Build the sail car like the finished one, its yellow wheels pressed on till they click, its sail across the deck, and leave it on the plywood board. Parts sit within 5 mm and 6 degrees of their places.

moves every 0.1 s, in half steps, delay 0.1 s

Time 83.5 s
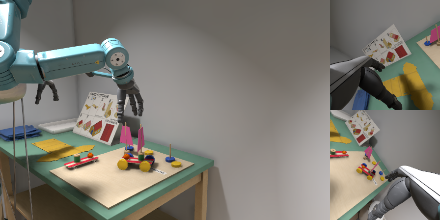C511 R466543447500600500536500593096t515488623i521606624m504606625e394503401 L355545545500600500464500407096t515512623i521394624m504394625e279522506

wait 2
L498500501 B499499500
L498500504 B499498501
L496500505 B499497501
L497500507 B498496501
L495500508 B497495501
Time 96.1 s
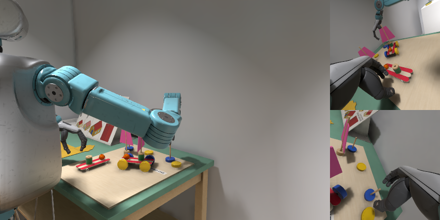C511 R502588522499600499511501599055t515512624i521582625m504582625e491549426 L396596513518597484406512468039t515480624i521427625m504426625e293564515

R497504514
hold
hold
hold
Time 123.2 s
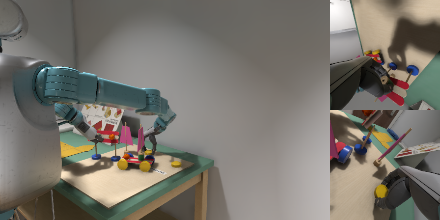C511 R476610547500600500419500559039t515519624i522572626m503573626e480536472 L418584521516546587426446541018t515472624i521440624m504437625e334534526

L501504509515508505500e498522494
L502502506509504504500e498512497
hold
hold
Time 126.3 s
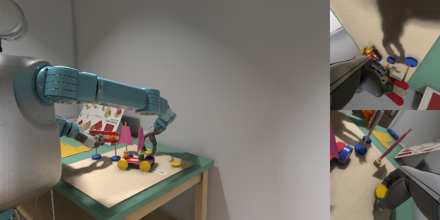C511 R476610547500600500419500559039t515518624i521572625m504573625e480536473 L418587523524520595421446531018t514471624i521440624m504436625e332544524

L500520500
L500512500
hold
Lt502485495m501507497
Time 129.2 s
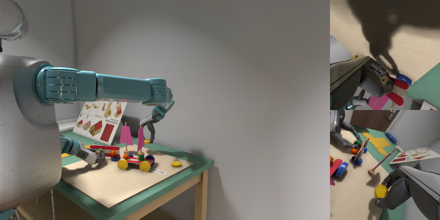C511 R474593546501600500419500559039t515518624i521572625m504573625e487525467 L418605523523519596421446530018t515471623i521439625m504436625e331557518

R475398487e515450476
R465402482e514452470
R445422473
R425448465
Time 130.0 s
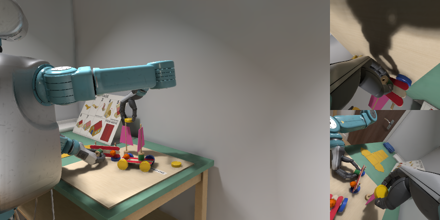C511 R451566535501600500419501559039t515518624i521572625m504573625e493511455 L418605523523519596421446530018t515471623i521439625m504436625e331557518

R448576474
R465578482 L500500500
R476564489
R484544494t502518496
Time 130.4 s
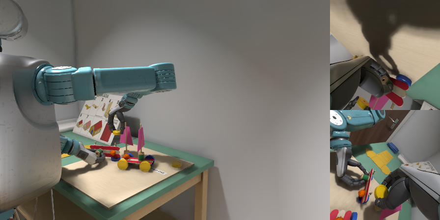C511 R440580529500600500419501559039t515518624i521572625m504573625e493514456 L418605523523519596421446530018t515471623i521439625m504436625e331557517

R491526496
hold
hold
hold
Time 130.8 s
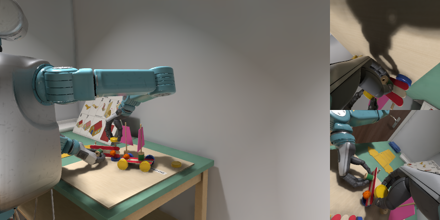C511 R438587528500600500419500559039t515518624i521572625m504573625e492517457 L418605523523519596421446530018t515471623i521439625m504436625e331557517

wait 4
R500510500
R499518498
R499522498
R498518501502500499500e499500503
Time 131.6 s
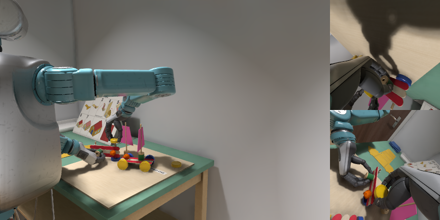C511 R438589528500600500419500559039t515518624i521572625m504573625e492518457 L418605523523519596421446530018t515471623i521439625m504436625e331557517

R498512501e499498503
Re499498503
R500500500
hold
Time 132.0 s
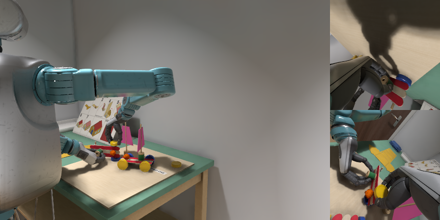C511 R437591528501600500419500559039t515518624i521572625m504573625e492518458 L418605523523519595421446530018t515471623i521439625m504436625e331557518

hold
Rt500509499i500495499m500497499
R501502502t499500500i500499500m500499500
Rt500499500i500501500m500501500
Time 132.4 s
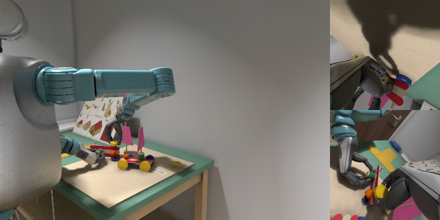C511 R437591528501600500419500559039t515518624i521572625m504573625e492518458 L418605523523519596421446530018t515471623i521439625m504436625e331557518

R500500500t500499500i500502500m500502500
R500492500t500499500i500502500m500503500
R502482499t500498500i500503500m500503500
R501476502499500503500t500497500i500503500m500503500
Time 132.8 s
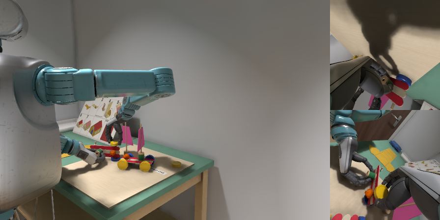C511 R437591528501600500419500559044t515516624i521574625m504575625e492518458 L418605523523519596421446530018t515471623i521439625m504436625e331557518

R501480502t500504500i500497500m500496500
R503488501t500511500i500490500m500490500
Rt500513500i500488500m500488500
R500498500t500512500i500489500m500488500
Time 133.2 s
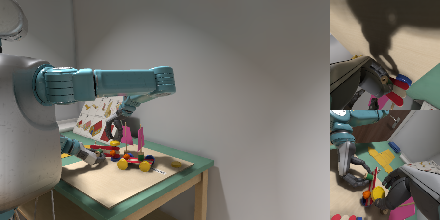C511 R438587528499600500419500559038t515519625i521572626m504572626e492517457 L418605523523519596421446530018t515471623i521439625m504436625e331557518

Rt500509500i500494500m500494500
Rt500504500i500496500m500496500
Rt500499500
Rt501504499i500496499m501497499
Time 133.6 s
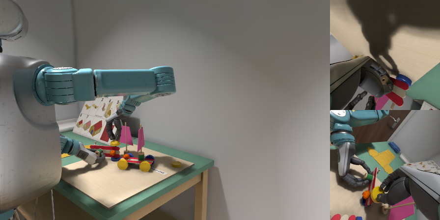C511 R438587528499600500419500559015t515531625i521561626m504561626e492517457 L418605523523519596421446530018t515471623i521439625m504436625e331557518

Rt500502500i500499500m501500500
Rt500502500i500501500
R500502500m500501500
R500508500i500501500
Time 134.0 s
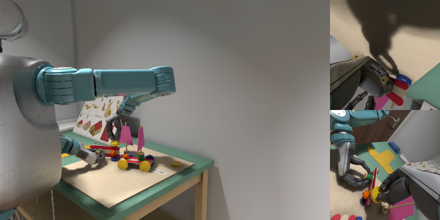C511 R438587528500600500419500559013t515533624i521560625m505561626e492517457 L418605523523519596421446530018t515471623i521439625m504436625e331557518

R500516500
R500518500
R500518500
R500522500
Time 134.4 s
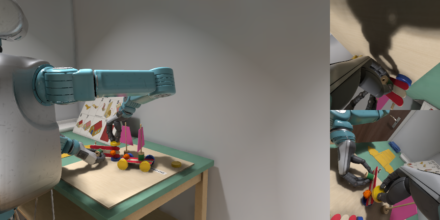C511 R438589528499600500419499559013t515533624i521560625m504561625e492518457 L418605523523519596421446530018t515471623i521439625m504436625e331557518

R502528499
R502534499
R502536496
R502538496t499502500
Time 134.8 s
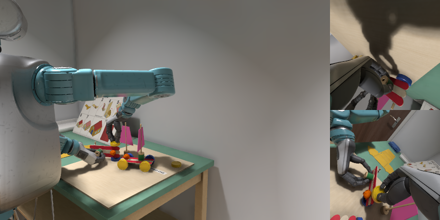C511 R437589528499600501419499559013t516531625i521559625m504560625e492518458 L418605523523519596421446529018t515471623i521439625m504436625e331557518

Rt499503500i500502501m499501501
Rm499502501
Rt499504500i500503501
hold
R503530498t499504499
R503514498t499504499i499503501m500502502
R508496497t499498499i499509501m500508502e503490493
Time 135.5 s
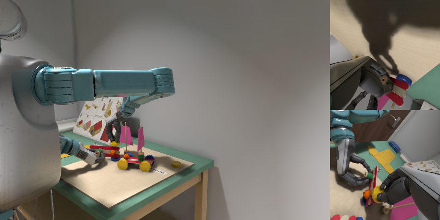C511 R437589528500600500419500559013t516532625i521559625m504560625e492518458 L418605523523519596421446529018t515471623i521439625m504436625e331557518

R515476498t499491499i499516500m500515501
R532458498t500483500i500520499m501521499
R559454496t500482501i501515500
R583456497i501507500m500507499
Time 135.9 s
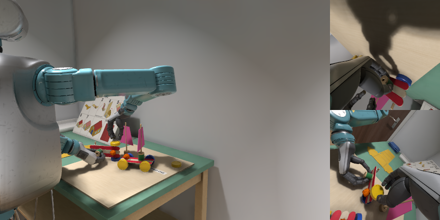C511 R441585528500600500419500559036t515524624i520575625m504575626e493516455 L418605523523519596421446529018t515471623i521439625m504436625e331557518

R596458498
R602460499
R605464501e504490481
R607472500 Lt501486496i500507497
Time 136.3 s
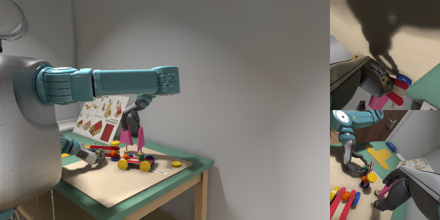C511 R460575528499600500419499559055t515512625i521582625m504582625e496515447 L418605523523519596421446530018t515471623i521439625m504436625e331557518

R609482499
R603506491
R595534482
R582558469
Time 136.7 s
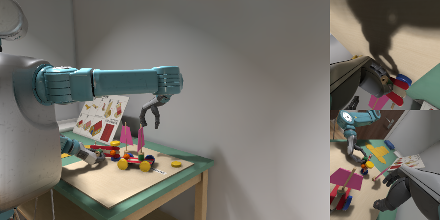C511 R482572527499600500419499559055t515512625i521582625m504582625e496515446 L418605523523519596421446529018t515471623i521439625m504436625e331557517

R568576461
R560584457e501526487
R556586454e500524493
R552580455
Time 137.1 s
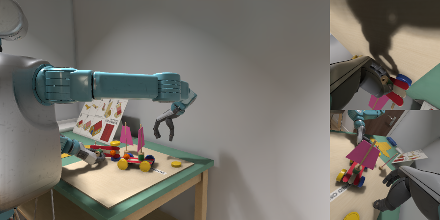C511 R497586520499600500419499559055t515512625i521582625m504582625e496521445 L418605523523519596421446530018t515471623i521439625m504436625e331557518

R545570459
R535556466
R525538477
R515522486
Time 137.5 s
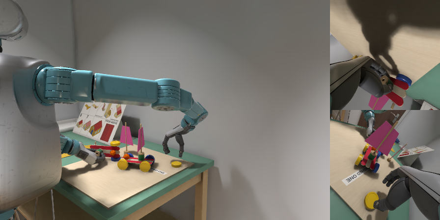C511 R507601512499600500419499559055t515512625i521582625m504582625e496527444 L418605523523519596421446530018t515471623i521439625m504436625e331557518

hold
hold
R500500500
hold
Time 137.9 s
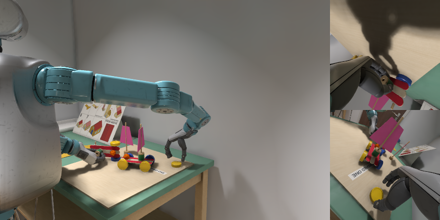C511 R509604510500600500419500559055t515512625i521582625m504582625e496528445 L418605523523519596421446529018t515471623i521439625m504436625e331557518

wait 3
R500512500
R500524500t501503499i500497500m500497500
R498530501t501505499i500495500m500495500
R498526501t500505500i500495500
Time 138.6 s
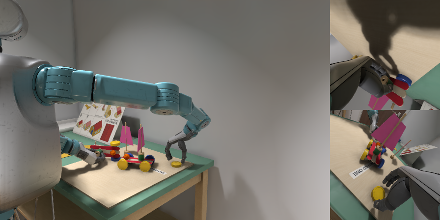C511 R509607510499600500419500559052t515514624i521580625m504581625e495530445 L418605523523519596421446529018t515471623i521439625m504436625e331557518

R500520500t500504500i500495500m500495500
R500514500t500504500i500495500m500495500
Rt500504500i500495500m500495500
R500502500499500498500t500499500i500499500m500501500
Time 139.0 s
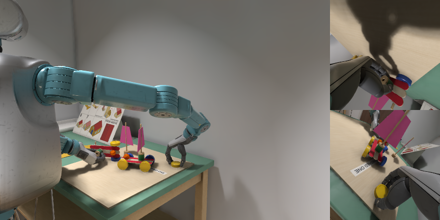C511 R509610510499600500419499559042t515518624i521575626m504575625e494532447 L418605523523519596421446529018t515471623i521439625m504436625e331557518

Rt500507499i500496499m500499500
Rt501514497i500493498m500497499
Rt501518497i499490498m500495499
Rt501516497
Rt501517497i499488498m500494499
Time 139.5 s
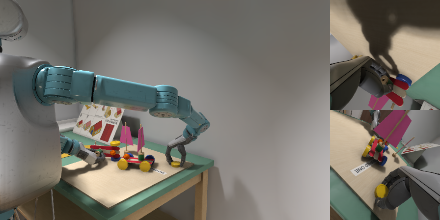C511 R509611510500600500419500559040t515520624i521574625m504575625e494532447 L418605523523519596421446529018t515471623i521439625m504436625e331557518

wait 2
R497484502
R492466505
R472448516500498500500
R451440527500496500500e509462485
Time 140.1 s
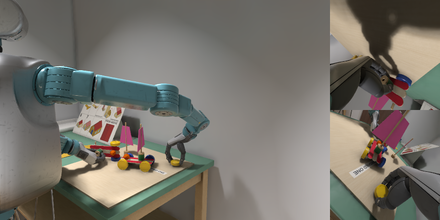C511 R508607510500600500419500559039t515520624i521573625m503574625e495530446 L418605523523519596421446529018t515471623i521439625m504436625e331557518

R434432538500494500500e506460491
R428426539500492500500e503464498
R424424541501492502500e502472506
R424422541501494502500e500470514
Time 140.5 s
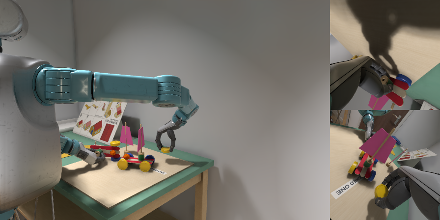C511 R496594517501600500417501555039t515520624i521573625m503574625e497523443 L418605523523519596421446529018t515471623i521439625m504436625e331557518

R423424542500494500500
R423424542500492500500
R422426541499492503500
R419430540499492503500 Li499506499m500508497
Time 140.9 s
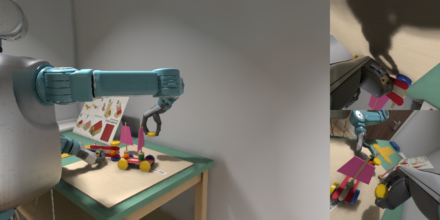C511 R479578525501600500414501551039t515520624i521573625m503574625e496517447 L418605523523519596421446529018t515471623i521439625m504436625e331557518

R408450535500492500500
R397474528500492500500e486482537
R392504517500492500500e485486536
R392528510501492502500
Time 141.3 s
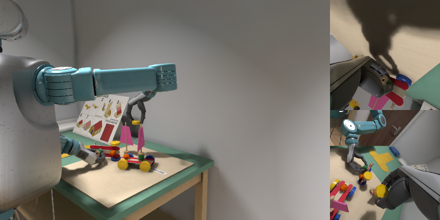C511 R460567532500600500411501546039t515520624i521573625m503574625e493512455 L418605523523519596421446529018t515471623i521439625m504436625e331557518

R394544501501492502500
R396552500501494502500
R396552500500494500500e477510546
R397550499500494500500e471508552
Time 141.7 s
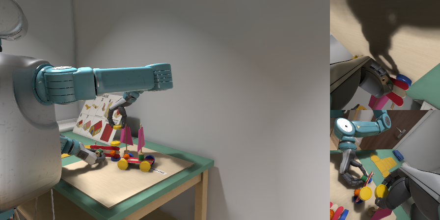C511 R438575533500600500409500541039t515520624i521573625m503574625e490514462 L418605523523519596421446529018t515471623i521439625m504436625e331557517

R407546500500494500500e469508551
R419540500501494502500e468510547
R441530500
R461518499501496502500
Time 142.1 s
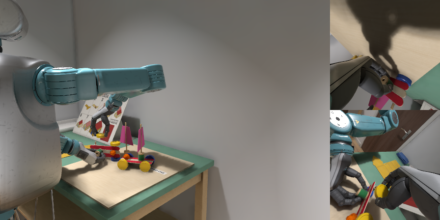C511 R419584533501600499407501537039t515520624i521573625m503574625e483515473 L418605523523519596421446529018t515471623i521439625m504436625e331557518

R481510500
hold
R500500500
hold
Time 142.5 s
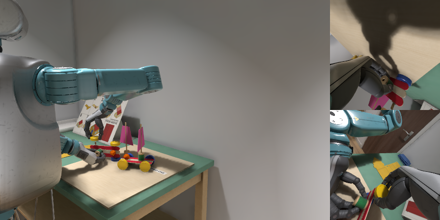C511 R413587533500600500407500536039t515520624i521573625m503574625e481516476 L418605523523519596421446530018t515471623i521439625m504436625e331557518

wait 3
R502508499
R501516497498502501500
R501522497
R500518500
